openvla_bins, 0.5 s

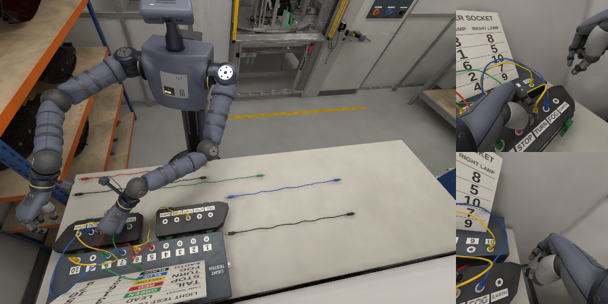R -596 244 674, -6 76 65, -42 57 -71, 6, tips 15 32 124, 16 63 125, 7 43 74, -10 40 66, -21 39 59. L -470 275 754, -65 42 63, 17 -73 67, 0, tips 14 -36 125, 17 -58 126, 6 -45 63, -10 -43 56, -22 -42 51. Base. Camera 908, 6 -60 -79

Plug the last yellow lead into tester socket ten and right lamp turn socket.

128 128 128 128 128 128 18 128 128 128 128 128 128 128 128 128 128 128 128 128 128 128 127 130 131 128 128 128 0 127 135 131 126 122 131 128 128 128 128 128 128 128 128 128 128 128 128
